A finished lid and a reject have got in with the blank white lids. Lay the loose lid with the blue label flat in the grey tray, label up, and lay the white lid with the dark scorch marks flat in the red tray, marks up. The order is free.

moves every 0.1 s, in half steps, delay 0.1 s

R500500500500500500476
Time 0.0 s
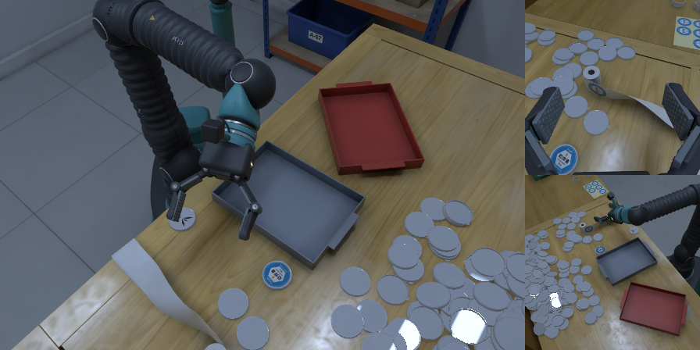C552 R476622319472540413404497529096e422608436

R510512501503504497500
R526530504508508494500
R542548506514512490500
R551560506517518487500
R553564505520524485500
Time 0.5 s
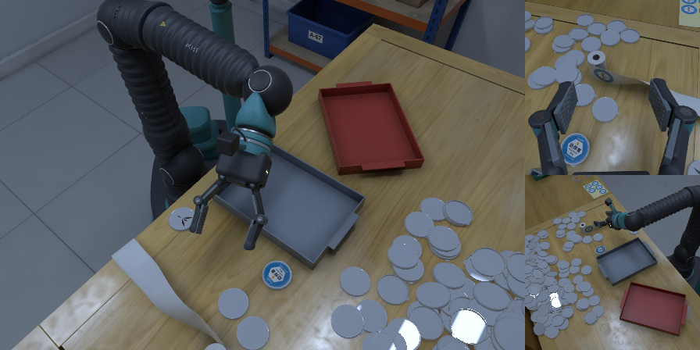C552 R482629320469548418407501536072e426608432

R553564505522526486500
R555564506521526488500
R557568506520526490500
R553562505517522493500
R543550504512516496500
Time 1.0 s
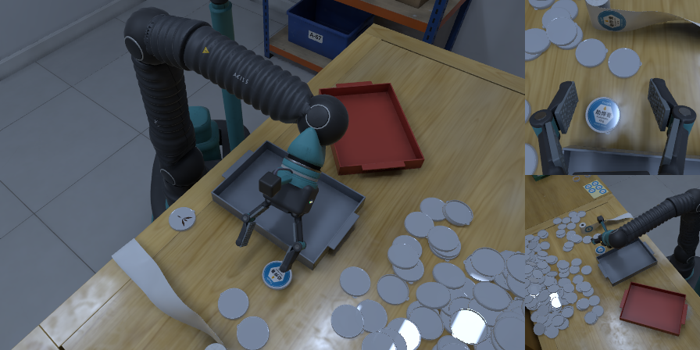C552 R498649321457566439419501559072e446607415

R527532503507508498500
R510514501
hold
hold
R497516497499500502500
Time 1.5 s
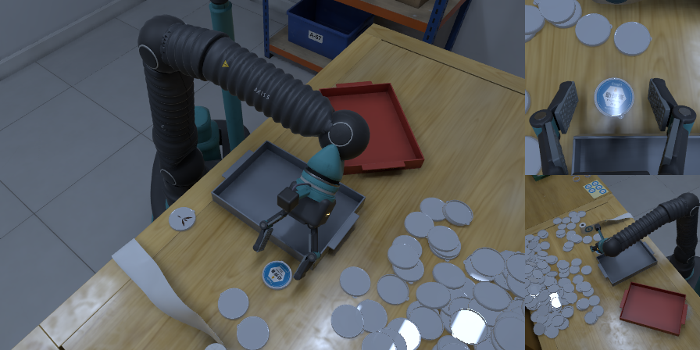C552 R502653322455568442421500561072e450608412

R495534496497500503500
R497540497
R499534497497500501500
R499526497
R498518499
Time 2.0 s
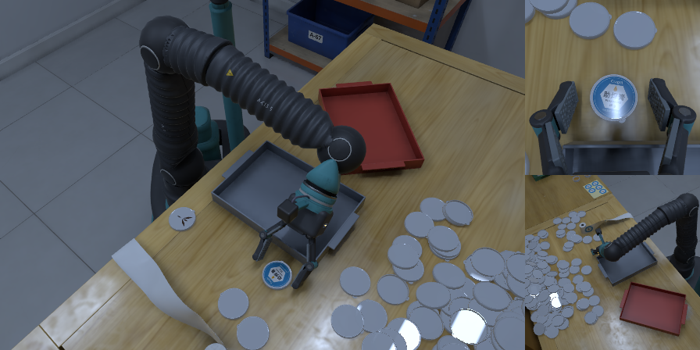C552 R501662321454566441421500562072e451608412

hold
R500502500
hold
R500500500500500500476
hold
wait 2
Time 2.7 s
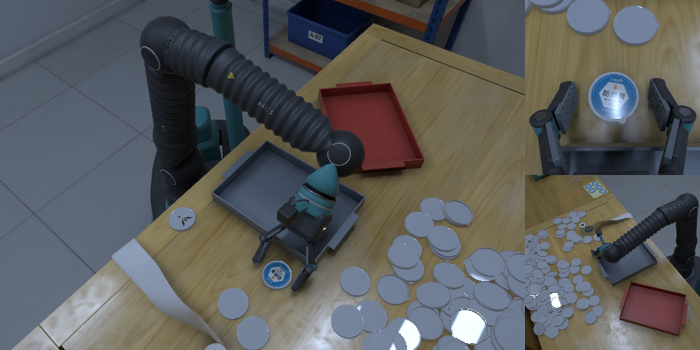C552 R501663321454566441421500562068e451608412

hold
hold
hold
R500500500500500500494
hold
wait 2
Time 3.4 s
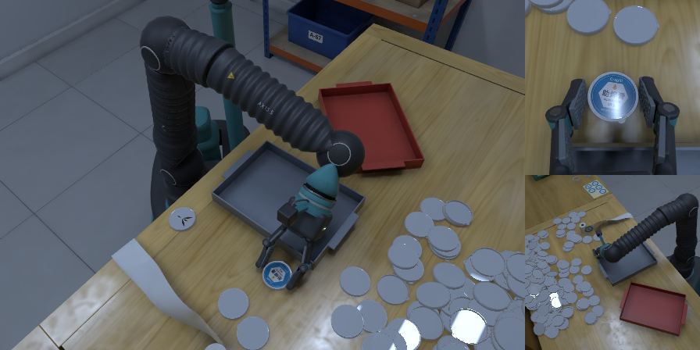C552 R501663321454566441421500562053e451608412

hold
hold
R499468504
R501438509
R503430518
R504442520
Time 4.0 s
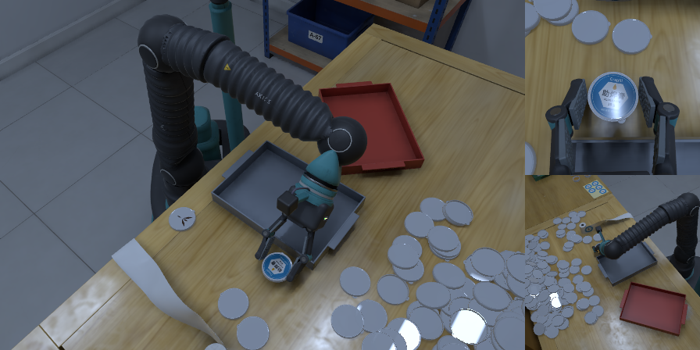C552 R501653323454567441421500562053e450608413

R501464515
hold
hold
hold
R504494525500494500500
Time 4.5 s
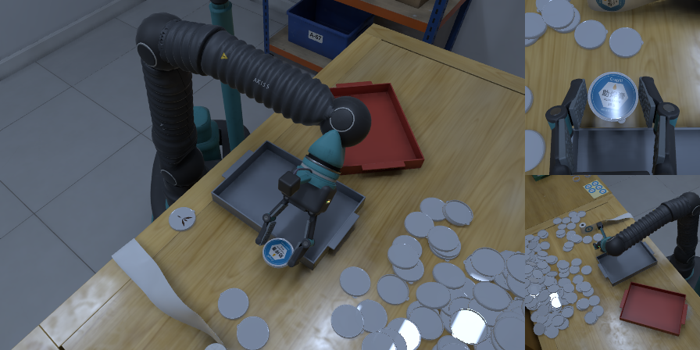C552 R502648325454566441421500562053e449608414

R508490553500486500500
R512488578501476498500
R515490589503468499500
R514494591503466499500
R513502587503466499500
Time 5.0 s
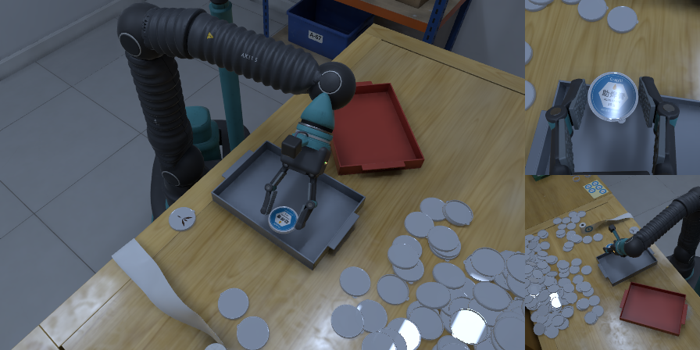C552 R505646345469566432409500542053e435607423

R514516578504468499500
R511532569504472499500
R508546547503480499500
R504552527503486499500
R504550512503492499500
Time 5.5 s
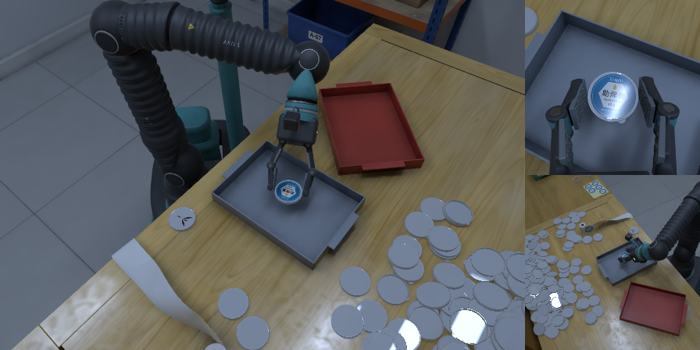C552 R507655360485568428402500521053e423608426

R501540504
R499530502
R500520500
hold
R500502500
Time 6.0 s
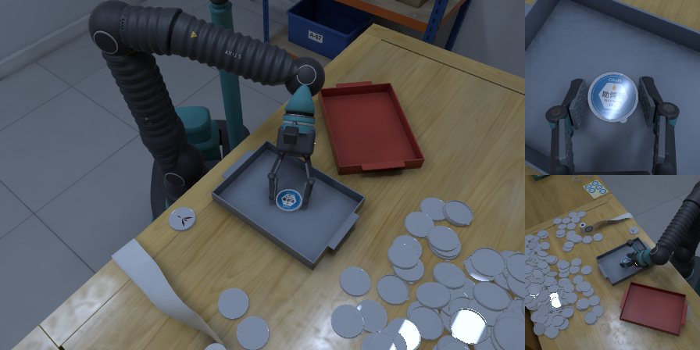C552 R508662360486568428402500519053e423608426

hold
hold
R500500500500500500519
hold
hold
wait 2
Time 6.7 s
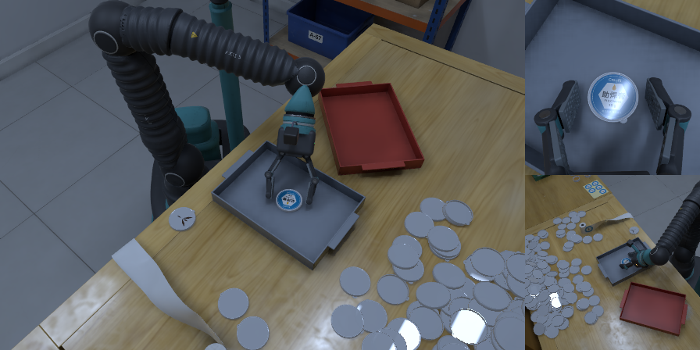C552 R508662361486568428402500519072e423608426

hold
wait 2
R494476500
R488448498
R472428497
R456424494500502500500
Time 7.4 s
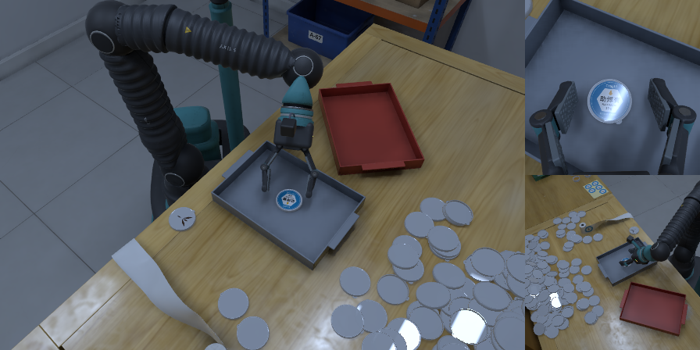C552 R505653360486568428402500519072e420608427

R434434491500504500500
R420454488502504501500
R408474486502504501500
R403492487
R403506487500504500500
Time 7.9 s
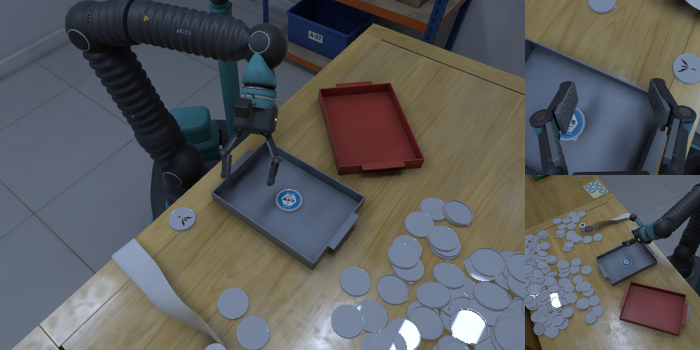C552 R483642357485569430402500522072e404613437

R403516487
R407526488502504501500
R413536490502504501500
R431538492
R451532494499502502500
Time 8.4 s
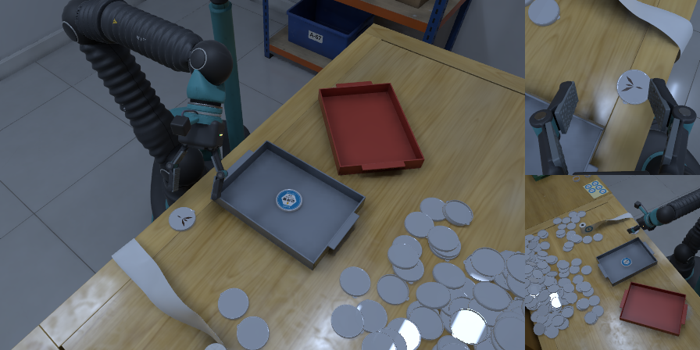C552 R459649354483570431403500525072e396621456

R476518496
R492506497500502500500
hold
hold
R494520494
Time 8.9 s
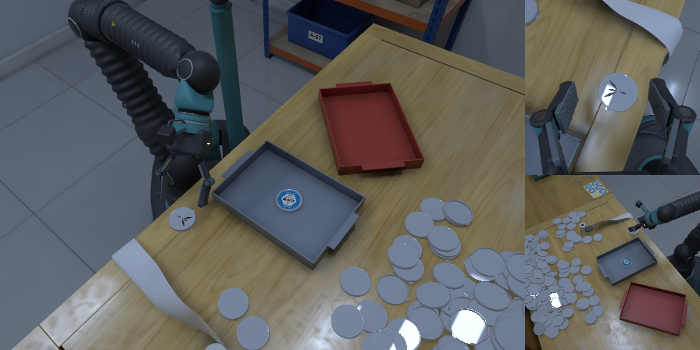C552 R456652354482570431403500526072e397622459

R487538487
R487544487
R492538491
R497530495
R500520500
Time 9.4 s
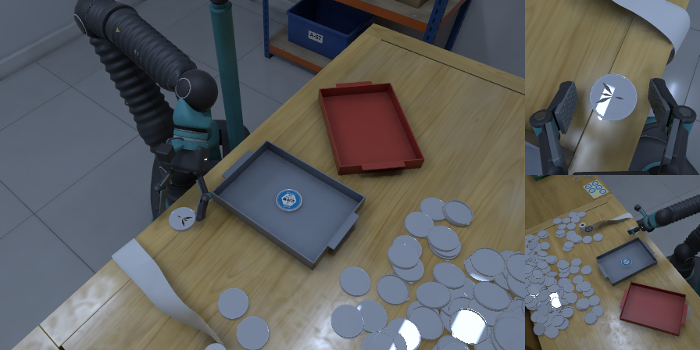C552 R454662351482570431403500526072e400622463

R500510500
hold
R500500500
R500500500500500500476
hold
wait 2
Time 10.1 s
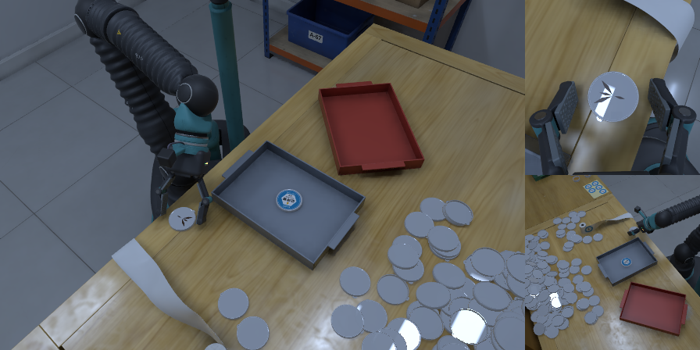C552 R454663351482570431403500526072e400622463

hold
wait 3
R500500500500500500494
hold
hold
hold
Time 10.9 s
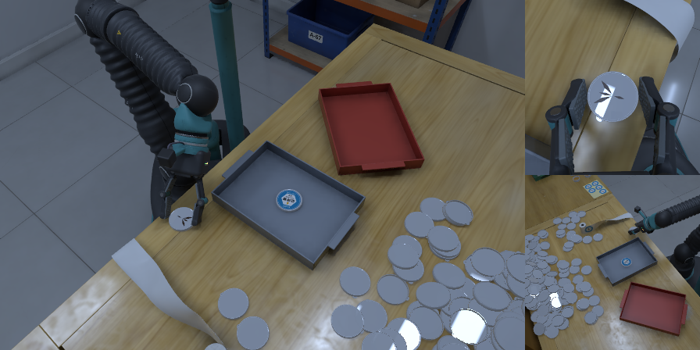C552 R454663351482570431403500526053e400622463

hold
hold
hold
R503468503
R507438504
R514432509
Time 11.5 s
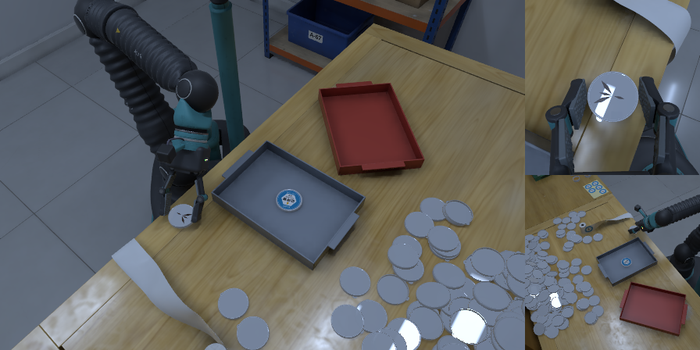C552 R455656352482570431403500526053e399622462

R518442510
R513464506
hold
hold
hold
R525490513500492500500
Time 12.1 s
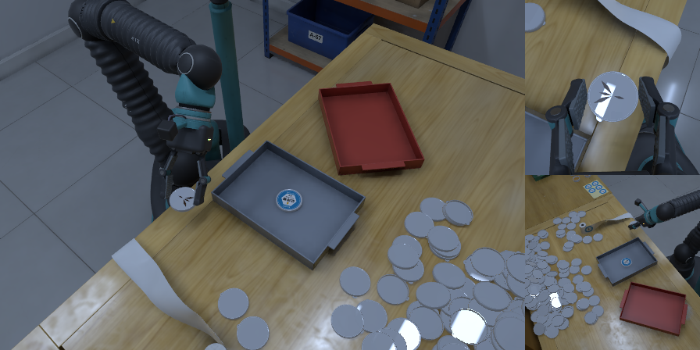C552 R457648353482570431403500526053e398621458

R554478527500484500500
R580474539500476500500
R594478546500468500500
R602484549500462500500
R602490549501460498500
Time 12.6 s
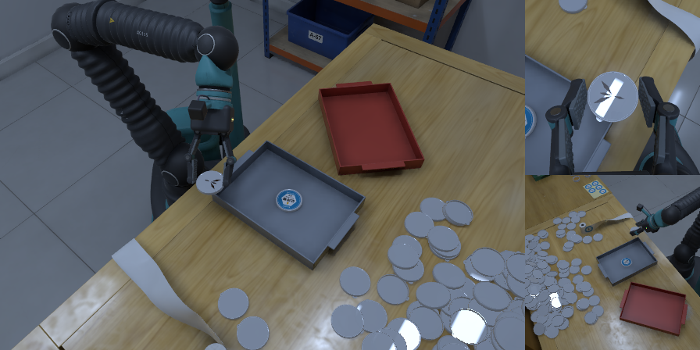C552 R473643361493569428400500509053e392619445

R598494547501460498500
R592498546501460498500
R590500545500460500500
R589500544500458500500
R587500544501458498500
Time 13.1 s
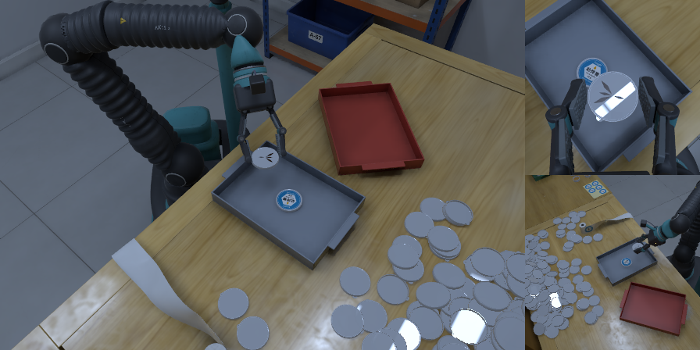C552 R501642374521569431405499470053e395615428

R587500542501458498500
R587500542499458497500
R589500544499460497500
R590500545501460498500
R592502546501458498500
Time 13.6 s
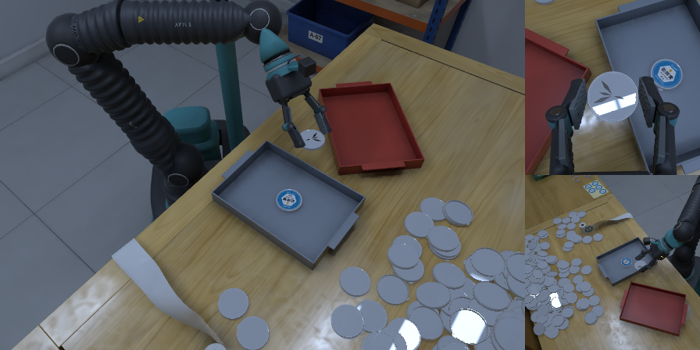C552 R524642386545569443422499438053e403612424

R596506547501458498500
R598512547501460498500
R592528546501464498500
R580542539501468498500
R558554528501474498500
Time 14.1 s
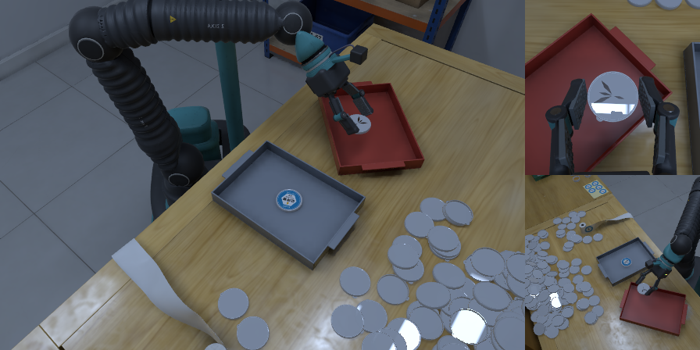C552 R549646398562569461447500415053e418608423

R537560516501482498500
R516556508501490498500
R505548504
R502534501500498500500
R500524500
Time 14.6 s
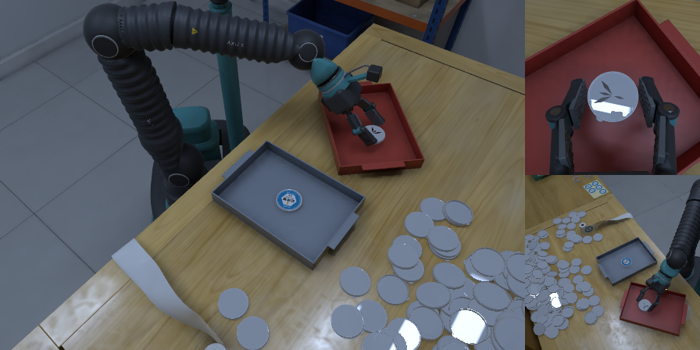C552 R556660401566568469457500410053e422608423

R498512499
hold
hold
R500500500500500500519
hold
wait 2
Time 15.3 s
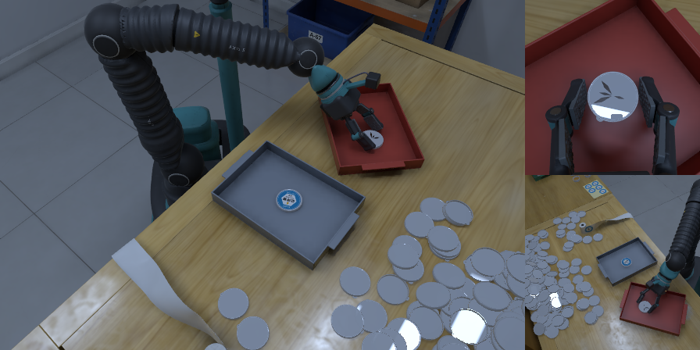C552 R556662401566568469458500409053e422608423

hold
hold
R500500500
hold
R500488500
R500464500
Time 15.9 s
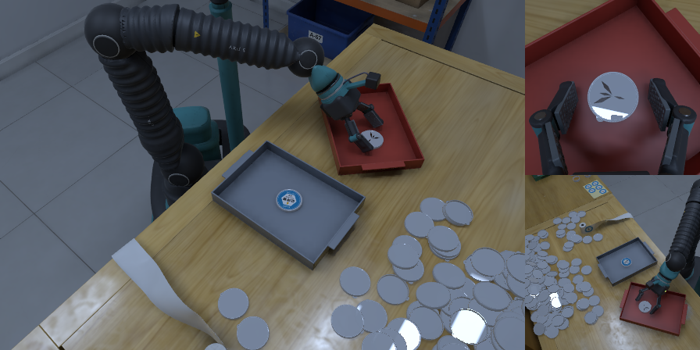C552 R556662401566568469458500409072e422608423

R500436500500500500524
R500416500
R500416500
R500430500
R500456500
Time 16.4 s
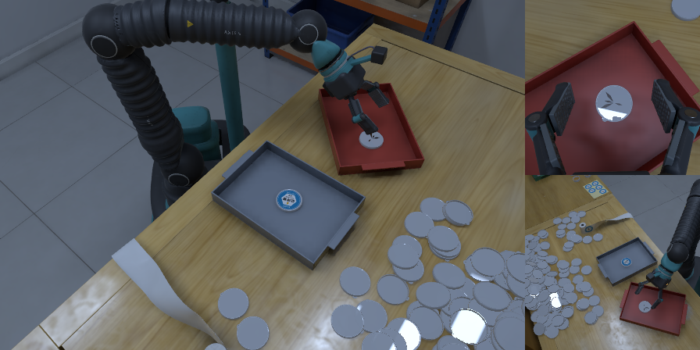C552 R556644401566568469458500409093e421608423

R500482500
hold
R501500498
hold
hold
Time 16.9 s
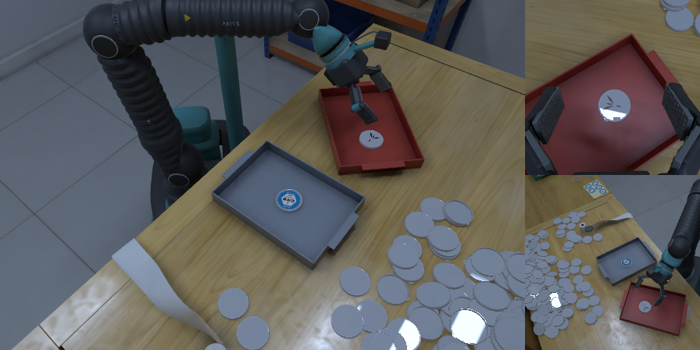C552 R556640401566568469458500409096e421608423

hold
hold
hold
hold
hold
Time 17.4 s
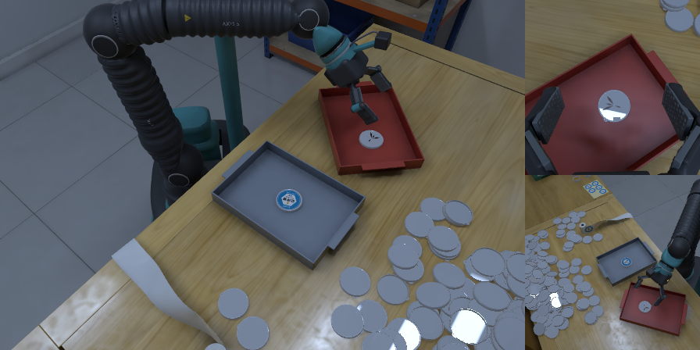C552 R556640401566568469458500409096e421608423

done
